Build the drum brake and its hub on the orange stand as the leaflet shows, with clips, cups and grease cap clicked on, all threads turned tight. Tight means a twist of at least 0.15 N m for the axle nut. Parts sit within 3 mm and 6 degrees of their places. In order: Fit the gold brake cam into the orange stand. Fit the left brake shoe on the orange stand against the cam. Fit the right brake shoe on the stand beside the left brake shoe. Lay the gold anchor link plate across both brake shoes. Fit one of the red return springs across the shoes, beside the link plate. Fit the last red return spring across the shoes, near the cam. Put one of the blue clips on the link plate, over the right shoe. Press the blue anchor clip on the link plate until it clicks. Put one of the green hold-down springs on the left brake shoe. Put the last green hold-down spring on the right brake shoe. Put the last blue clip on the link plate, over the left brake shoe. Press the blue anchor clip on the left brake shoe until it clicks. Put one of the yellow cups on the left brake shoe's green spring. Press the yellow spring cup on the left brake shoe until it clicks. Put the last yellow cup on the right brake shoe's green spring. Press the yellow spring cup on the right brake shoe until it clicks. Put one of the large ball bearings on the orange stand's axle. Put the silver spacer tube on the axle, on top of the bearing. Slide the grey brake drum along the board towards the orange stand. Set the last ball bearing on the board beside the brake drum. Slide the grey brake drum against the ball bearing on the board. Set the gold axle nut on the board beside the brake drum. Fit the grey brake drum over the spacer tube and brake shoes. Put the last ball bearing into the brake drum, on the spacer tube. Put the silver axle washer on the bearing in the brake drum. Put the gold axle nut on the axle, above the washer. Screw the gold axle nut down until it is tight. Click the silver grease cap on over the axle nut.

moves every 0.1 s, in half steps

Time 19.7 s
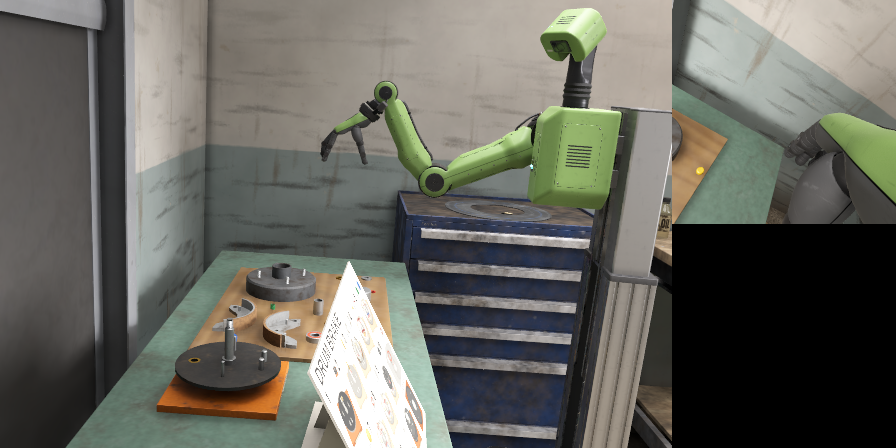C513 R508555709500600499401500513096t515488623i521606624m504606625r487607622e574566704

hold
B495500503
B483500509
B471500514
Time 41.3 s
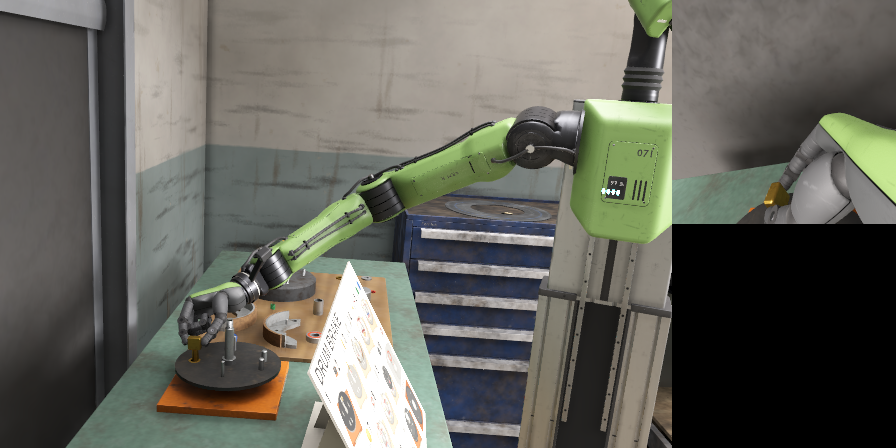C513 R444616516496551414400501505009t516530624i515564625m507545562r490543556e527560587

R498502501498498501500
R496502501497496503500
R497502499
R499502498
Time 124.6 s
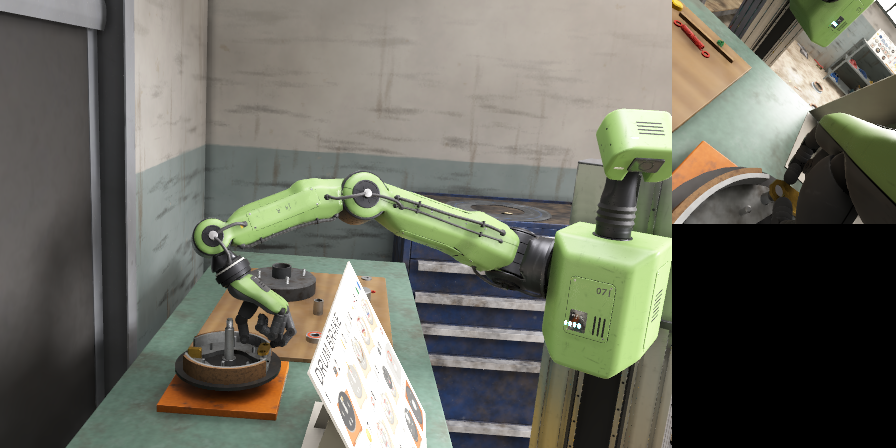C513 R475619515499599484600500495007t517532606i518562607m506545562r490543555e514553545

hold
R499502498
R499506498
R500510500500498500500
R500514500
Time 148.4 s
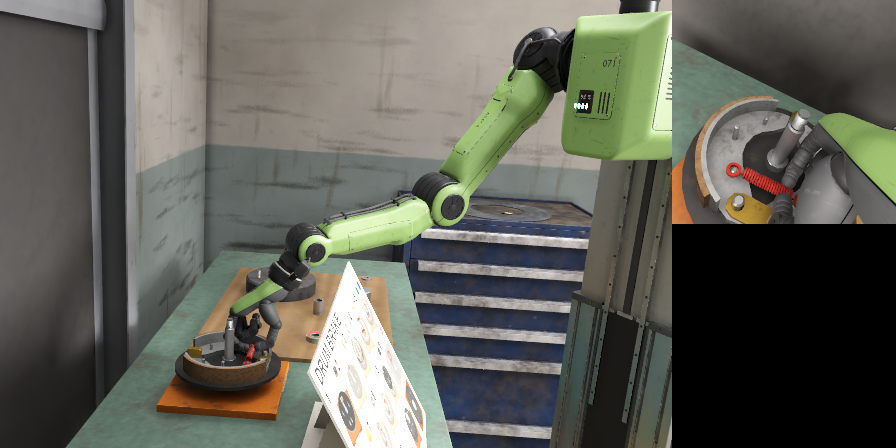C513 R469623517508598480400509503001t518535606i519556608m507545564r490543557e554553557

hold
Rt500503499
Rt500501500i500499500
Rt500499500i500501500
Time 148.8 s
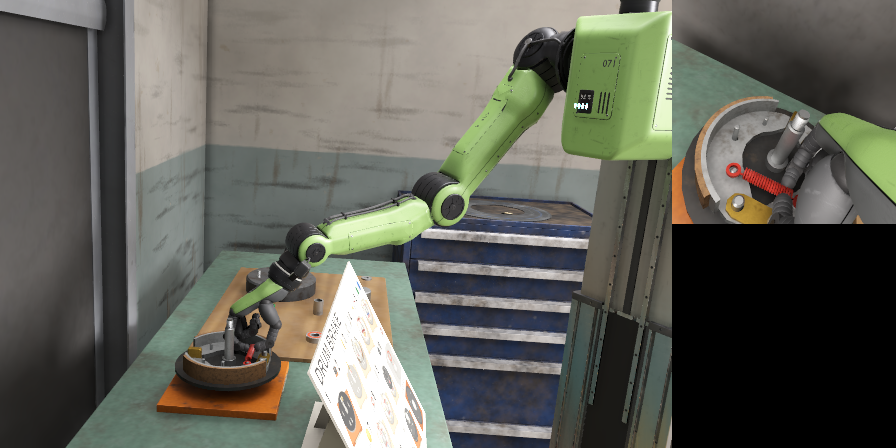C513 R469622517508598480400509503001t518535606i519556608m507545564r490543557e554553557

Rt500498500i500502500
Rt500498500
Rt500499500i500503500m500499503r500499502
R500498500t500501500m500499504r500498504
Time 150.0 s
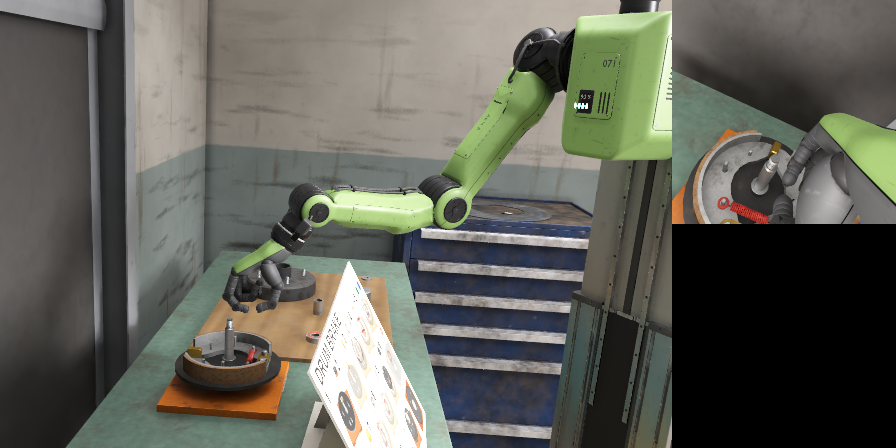C513 R469604518507598480401508506003t517534606i518560608m506543573r490540565e556555560

hold
hold
Rt504501501i499503502m500500501
Rt524513502i498520509m499500514r500499507
Rt541529495i499552507m497529546r498508533
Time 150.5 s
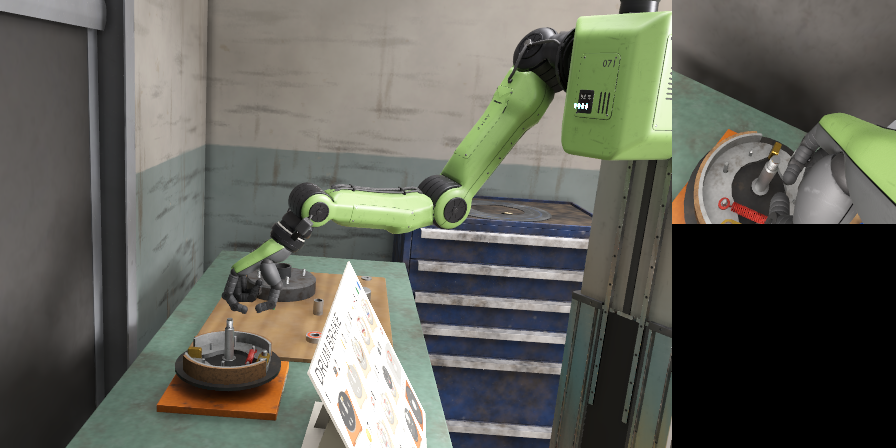C513 R469604517507598480401508506004t526536608i517567612m506543578r490540567e556555560

Rt541544482i504569492m497582544r495549553
Rt521551470i509553484m499601512r492593531
Rt496544470m501573484r493589498
Rt489527481i505509492r499551480
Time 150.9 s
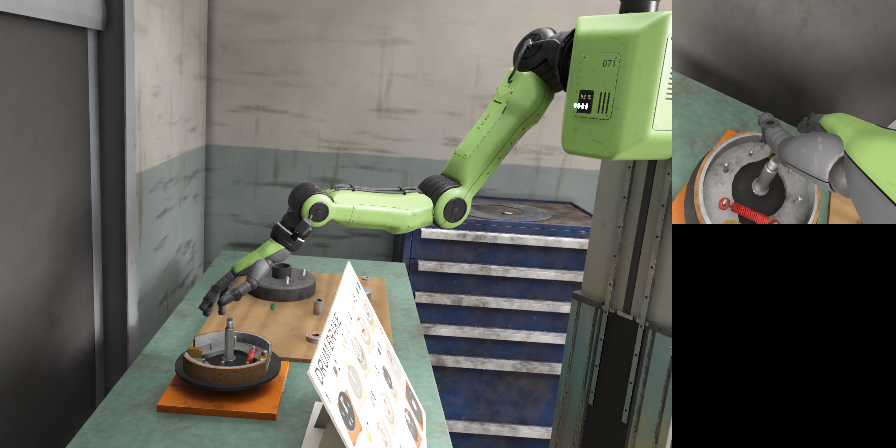C513 R469604517507598480401509506034t568586586i523635605m503633618r483611620e556555560

Rt495509492i501500500m500506495
Rt498493506i495479516m499479513r501494504
Rt494477514i491446527m499431515r502454518
Rt483464513i494423520m501405481r505413498
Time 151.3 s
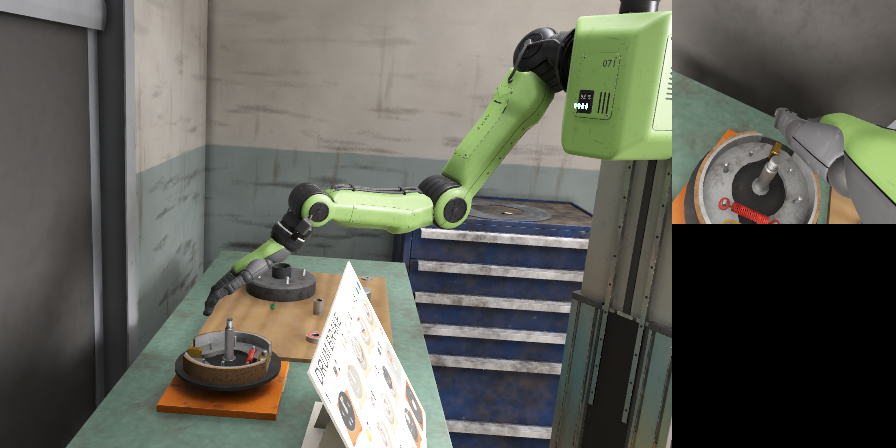C513 R469604517507598480401508506016t558598579i522626613m504633618r483633608e556555560

Rt471456502i498433506m503427454r507417460
Rt474465495i501461496m502469456r505453452
Rt482479494i500486497m501494480r502488470
Ri500496499m500499494
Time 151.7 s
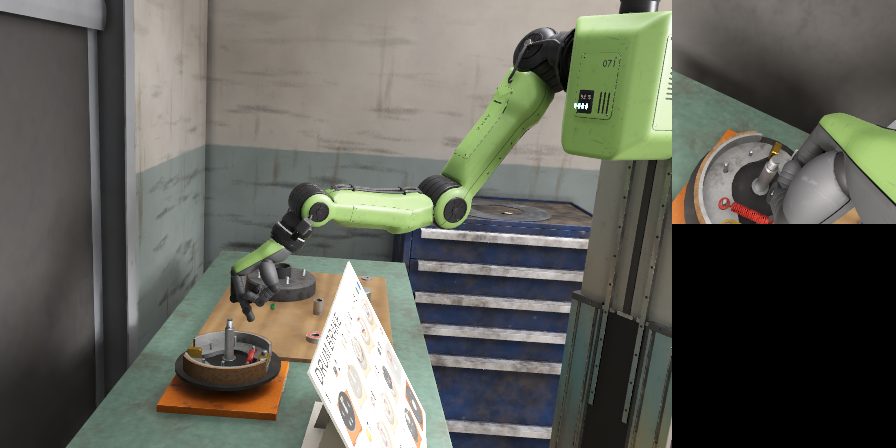C513 R469604517507598480401508506000t526549583i518550625m506544577r490540573e556555560

Rt496497497m500500497r500500494
R507510517503498503500t497498498i500498499
R520528546506496509500t498498499
R535542572510494513500r500500499
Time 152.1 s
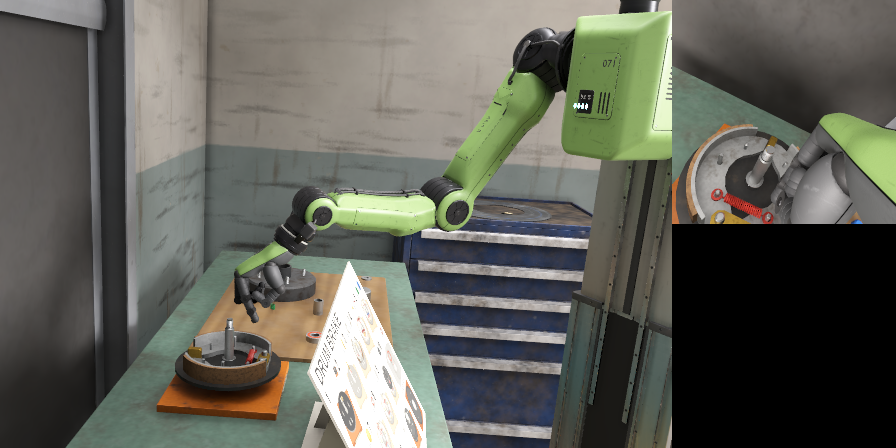C513 R470607522505598482400505505000t521545580i517548624m506544574r490540567e559558564

R545546587510490515500i500499500
R554544593512488519500i500498500
R562538592513484521500i500499500
R571526588511482522500i500501500
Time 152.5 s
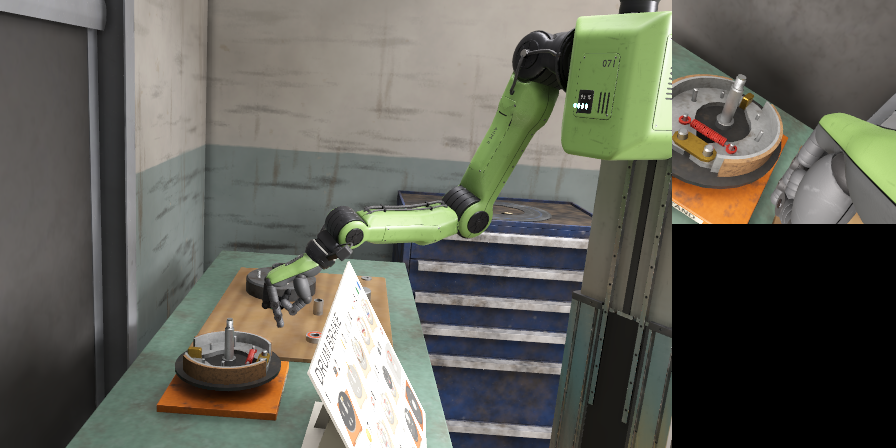C513 R481616542492599491400492495000t521544580i517547624m506544574r490540566e574564583

R582516584509480522500
R593506573502476523500
R604494558495472521500i500502501
R609498541491470516500i500502501
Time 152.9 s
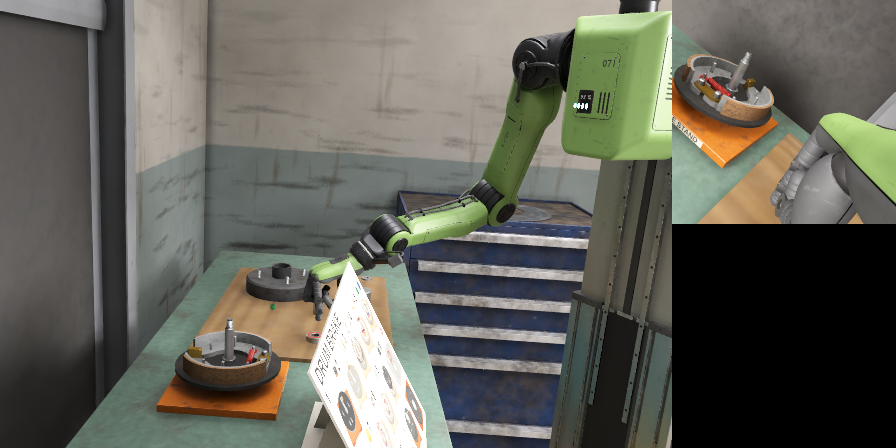C513 R501617558477597490406476477000t521544580i518546624m506544574r490540566e595560608

R608518524488472513500
R586538511488480507500
R553552503493492503500
R523546499
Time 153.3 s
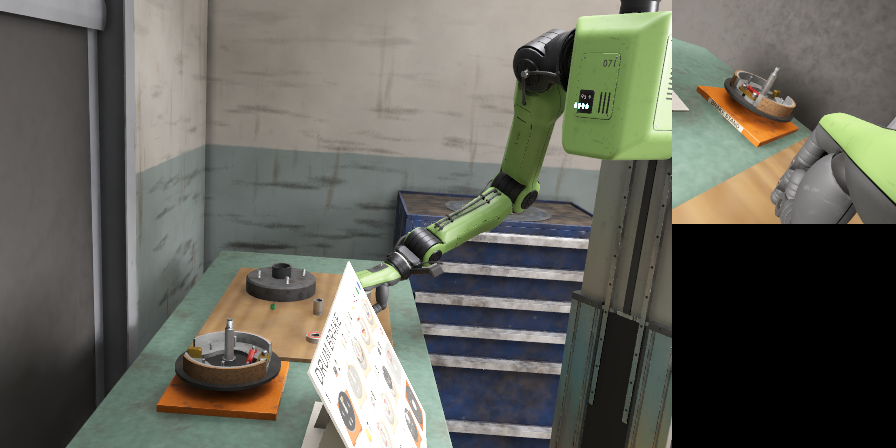C513 R517622561473594480412468466000t521544580i518548625m506544574r490540566e608556616

R508522499
R502504499500500500500
hold
hold
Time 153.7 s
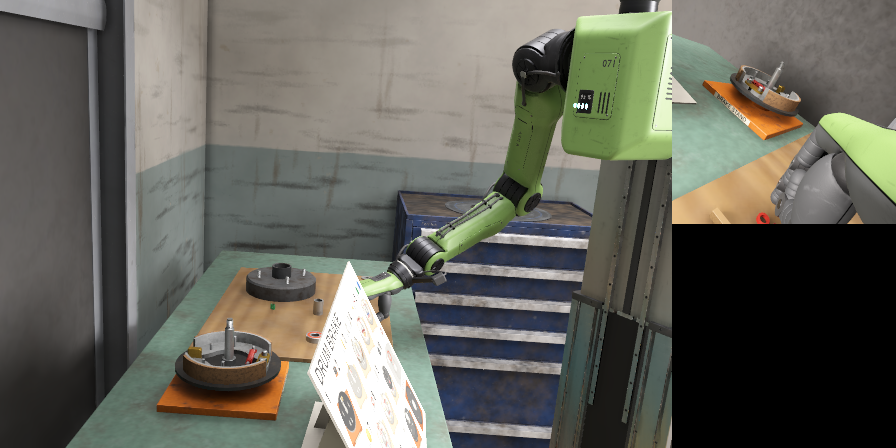C513 R519627561473594479412467466000t521544580i518548625m506544574r490540566e609557615

R501514502
R501528502
R502532499500502500500
R499526498
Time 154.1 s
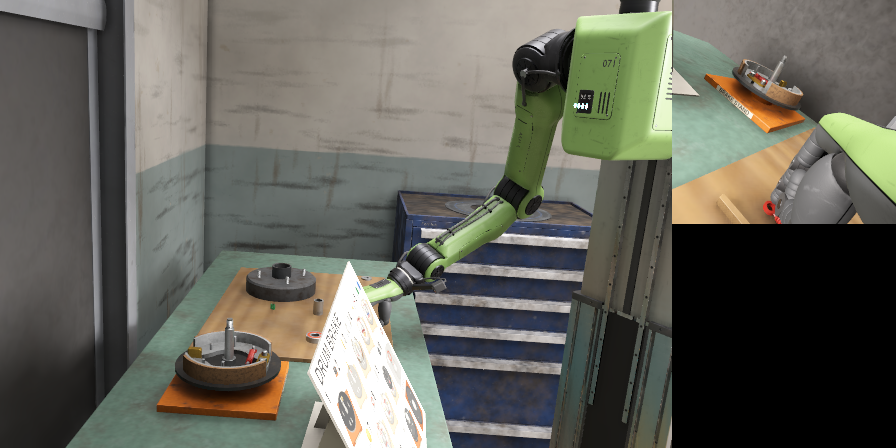C513 R519630561473594479412467466000t521544580i518548625m506544574r490540566e609558612

R488514496500502500500
R480504493500504500500
R476502492i499501500
R473502491500504500500
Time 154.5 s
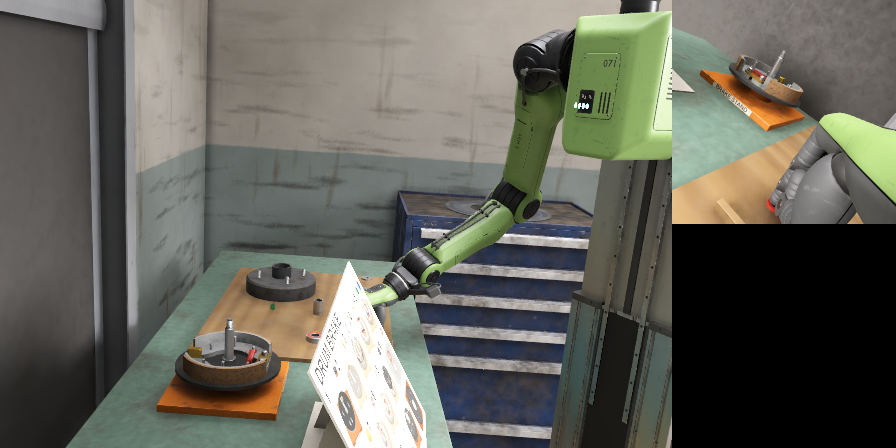C513 R517633560472594480411467468000t521544580i518546624m506544574r490540566e606560609

R474502493i499502501
R477498492500504500500
R485484495i499503501
R493470498500500500500
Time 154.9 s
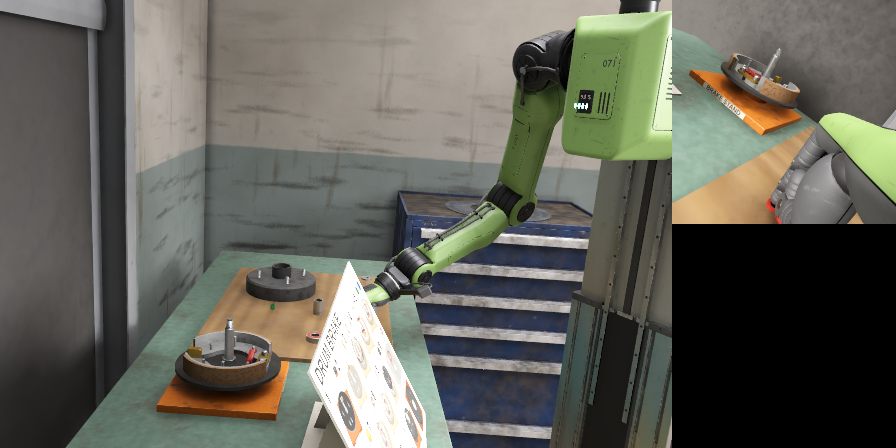C513 R511632558472594480410467470000t521544580i517547624m506544574r490540566e603561607

R500466500i500501500
R502470499
R500482500
R500494500i500502501
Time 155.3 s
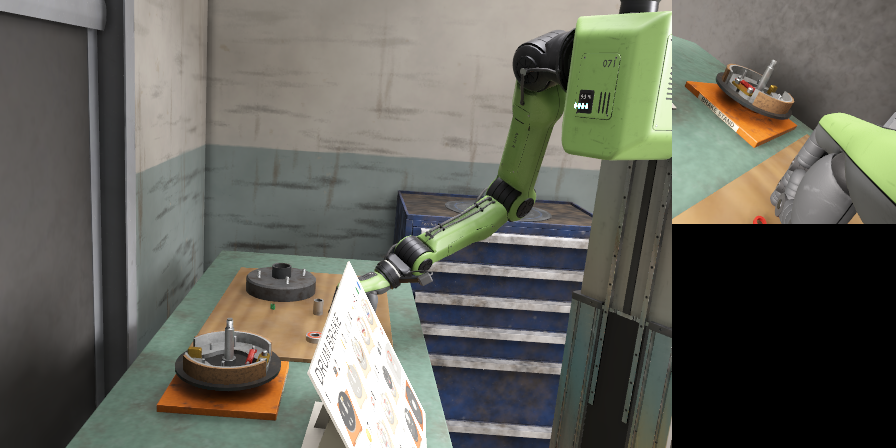C513 R511626559472594480410467470000t521544580i518546624m506544574r490540566e604559611

Ri500502501
hold
R501498504502500499500
R511486522501508491500
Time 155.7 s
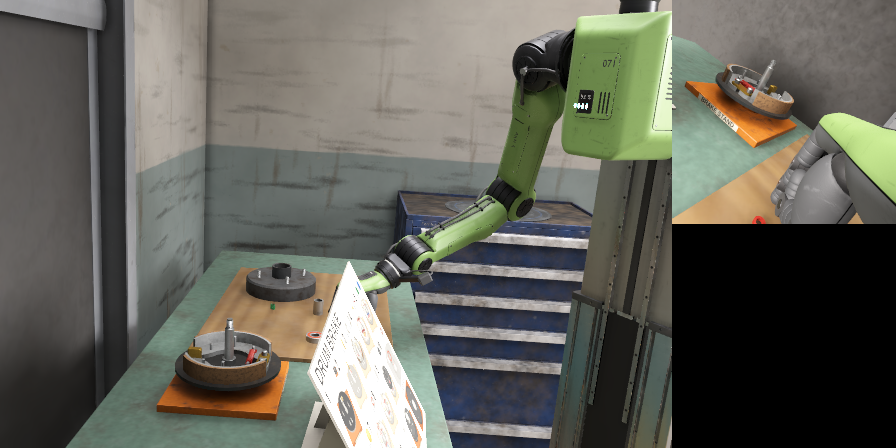C513 R511625559473594481410468470000t521544580i518548625m506544574r490540566e604559611

R522476541499516481500
R535484561500526472500
R544500573502532467500
R546510579505538468500
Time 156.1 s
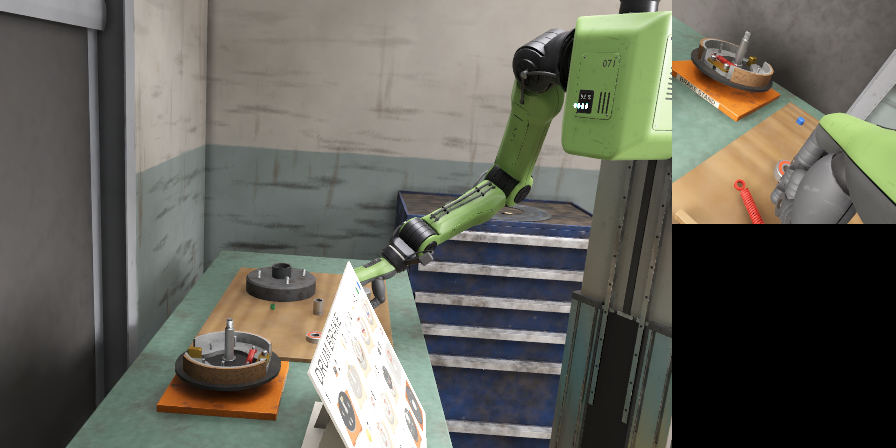C513 R519623571488598484402486487000t521544580i518548625m506544574r490540566e604551623

R546512579505540470500
R546510579507540474500
R543506576508540477500
R536504563509534484500
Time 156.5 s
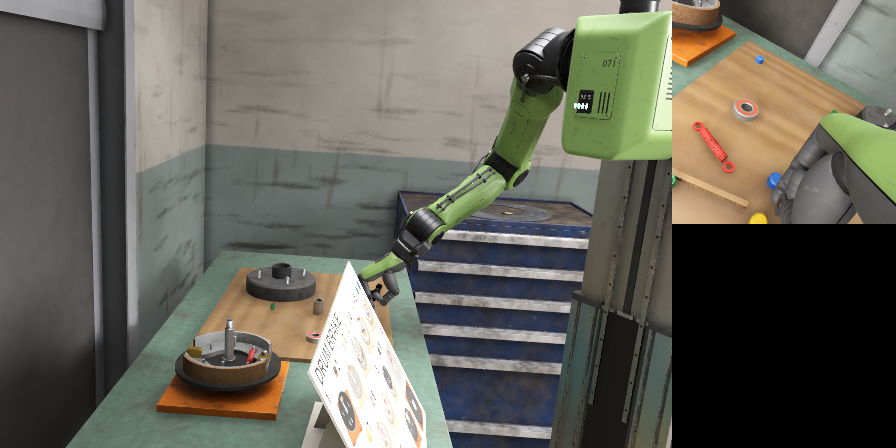C513 R530625589504599490402506517000t521544580i518548625m506544574r490540566e604543632

R526502544506524489500
R513500523504512494500
R503500507502504499500
hold
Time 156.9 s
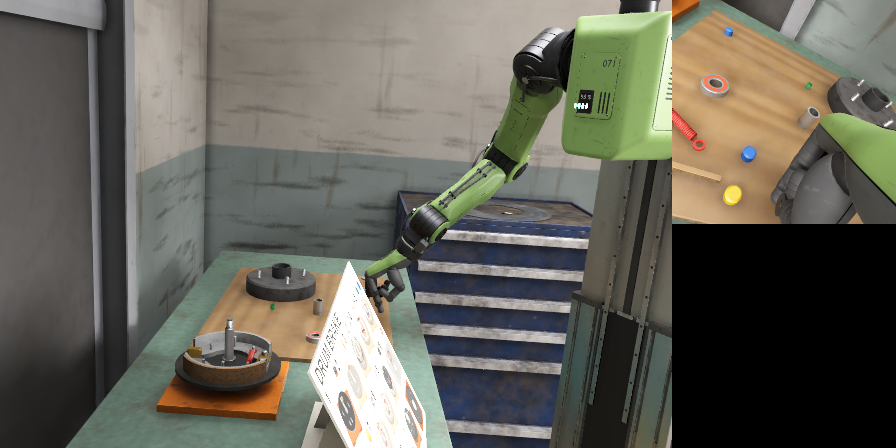C513 R533625595507599492405509528000t521544580i518548625m506544574r490540566e604540634

hold
B500500501
B500500507
B500500519
B500500532
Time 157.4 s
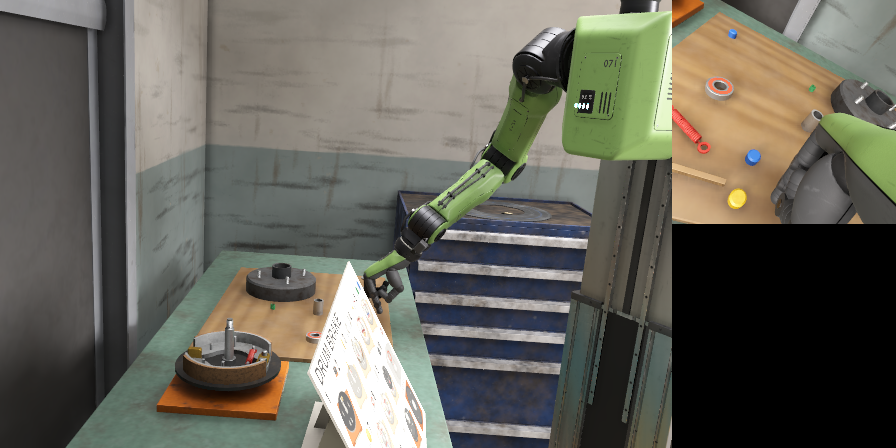C513 R532625594508599492404509527000t521544580i518548625m506544574r490540566e602541633

B500500544
R499500496 B500500555
B500500563
B500500569
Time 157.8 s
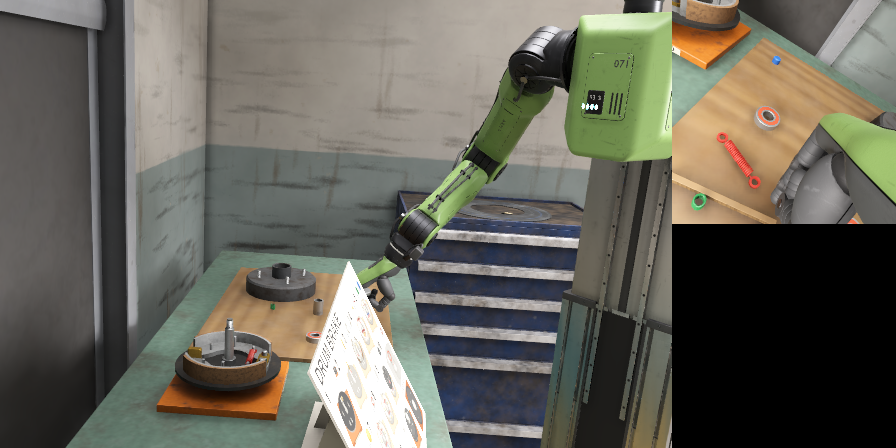C513 R525625575509599493401509511000t521544580i518548625m506544574r490540566e588541626

B500500574
B500500576
B500500575
B500500571
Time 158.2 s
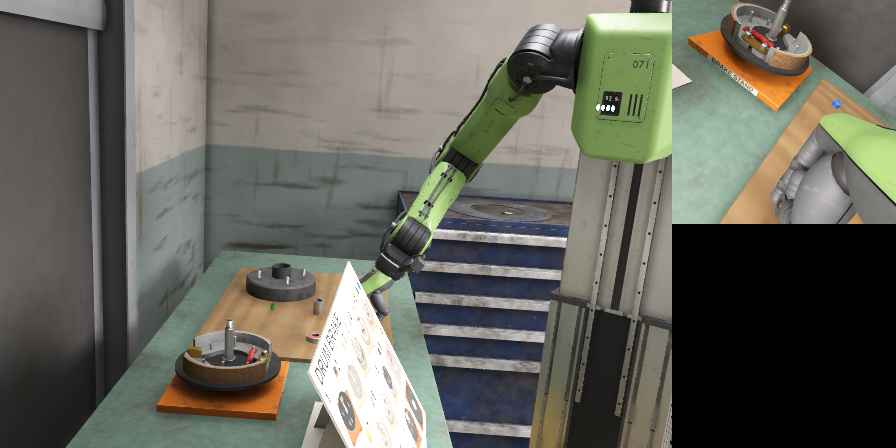C513 R521625549510599496401509488000t521544580i518548625m506544574r490540566e571541613

B500500566
B500500559
B500500549
B500500537
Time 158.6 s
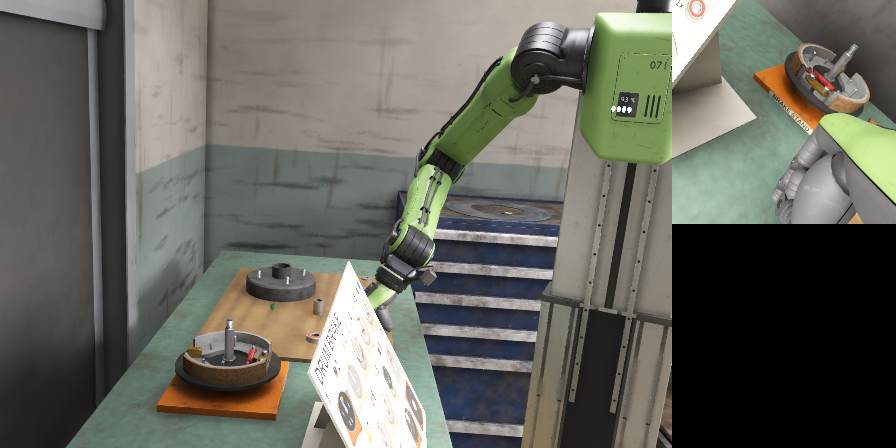C513 R521625529511599498405509472000t521544580i518548625m506544574r490540566e559541600

B500500525
R501500502500500500500 B500500513
R501500504
hold
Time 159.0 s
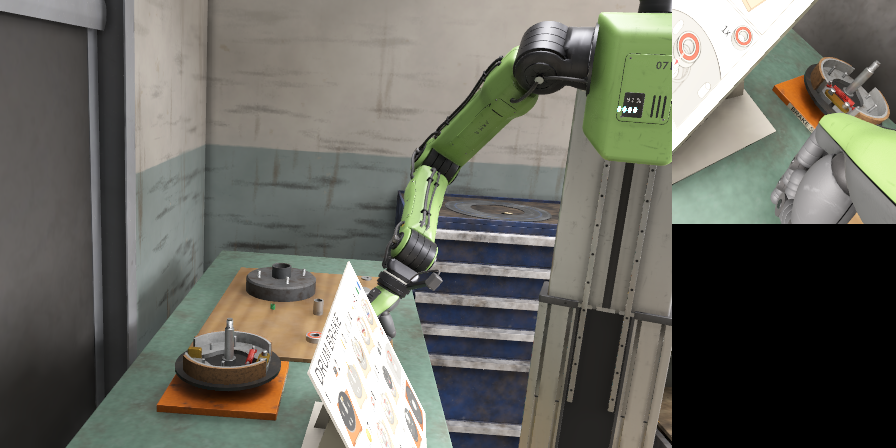C513 R523625522511599498407510466000t521544580i518548625m506544574r490540566e556541596

R500498500
hold
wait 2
Rt500500504i499505501
Rt498496522i497520504
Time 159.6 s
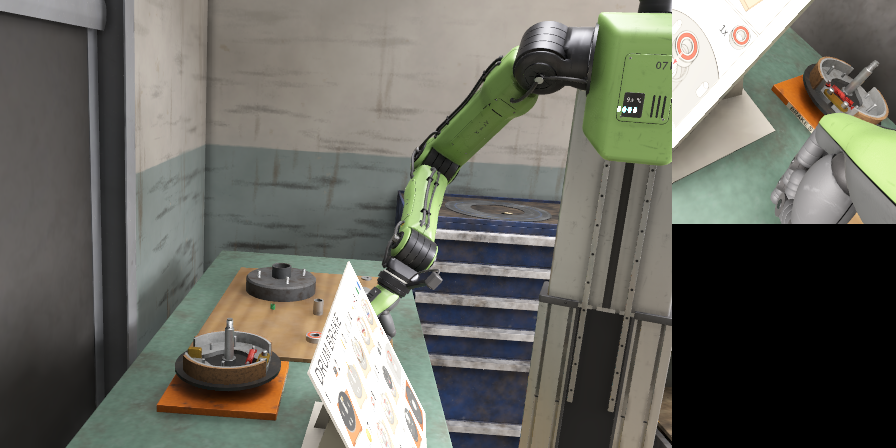C513 R523625522511599498407510466000t521544581i517548625m506544574r490540566e556541596

Rt496476540i497541503
Rt495452537i499550498
Rt496450519i500534496
Rt498470503
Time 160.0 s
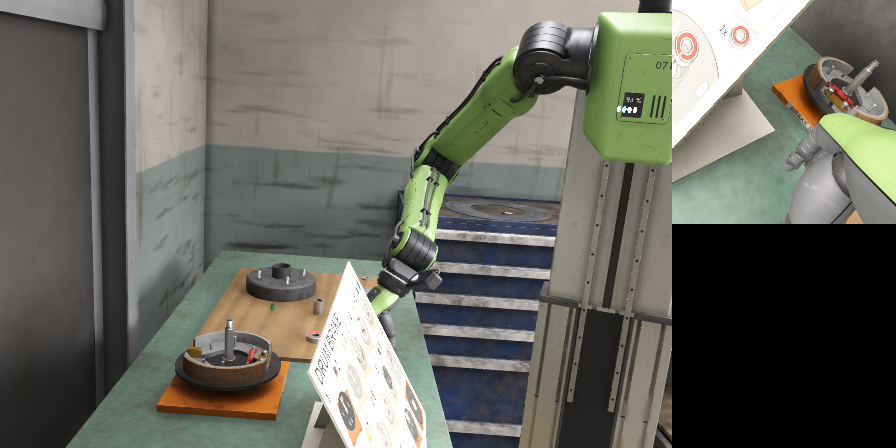C513 R523625522511599498407510466043t516510625i515591628m506544574r490540566e556541596

Rt499488498i500511497
Rt500495498
Rt500497499
hold
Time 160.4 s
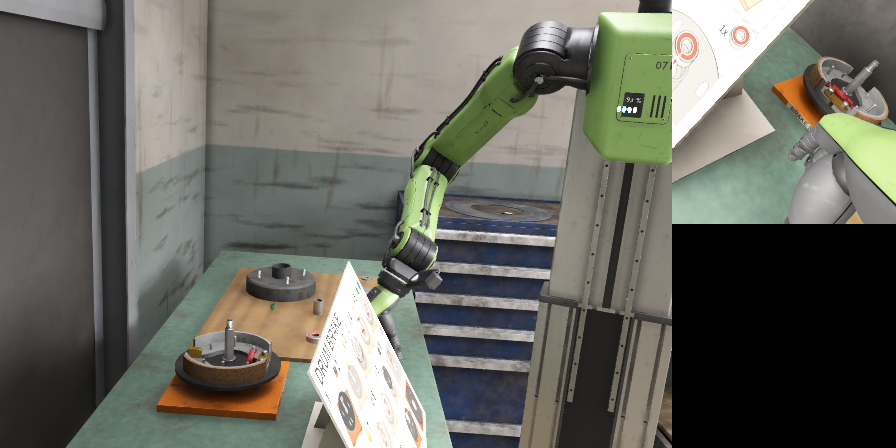C513 R523625522511599498407510466071t515489623i515605624m506544574r490540566e556541596

Rt500499500
hold
R500500506502502499500t500509501i500496501
R494498535506516500500t500512502i500489502
R488496567513534499500t500513501i500488501
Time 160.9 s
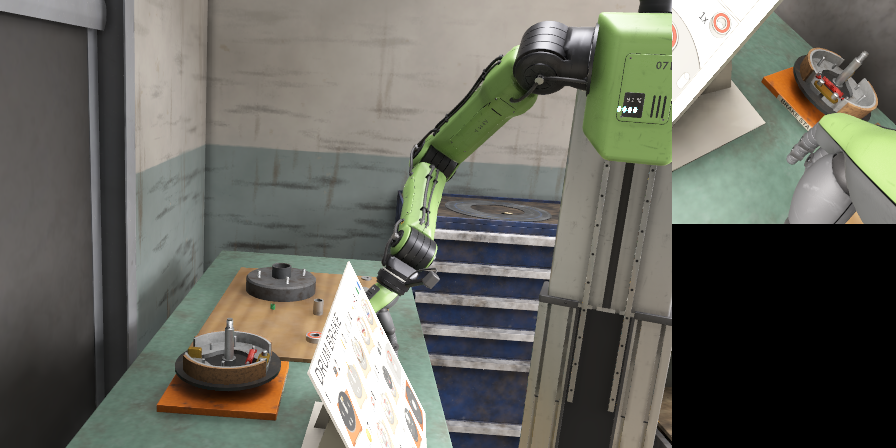C513 R522625525511599500405511471061t515496624i515600625m506544574r490540566e556539597

R485494588518546502500t500510496i500487495
R482492595519550505500t500511490i500489490
R479490594517552510500t501512483i501488483
R480490590516552513500t501510486i501489487
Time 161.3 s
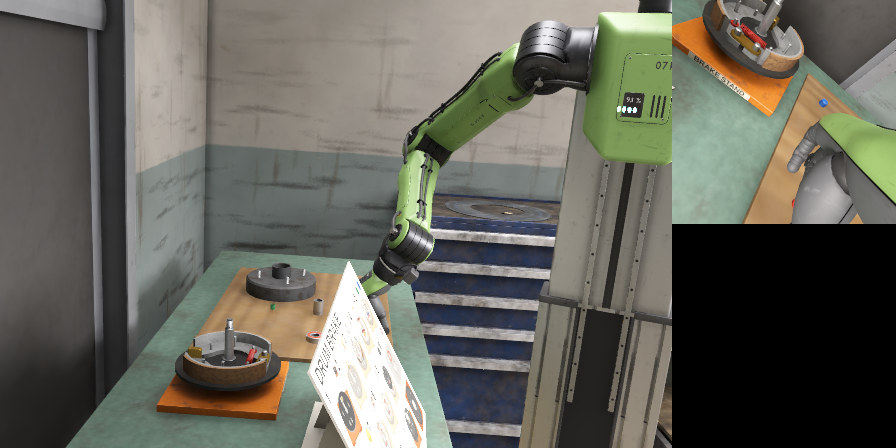C513 R518623546509599508401509508036t516511615i516581615m506544574r490540566e552532601

R480496581515552516500t501512491i501490493
R483504571515550516500t500510497i501490499
R489518549511542511500t501511499
R498528527506532504500i501495500
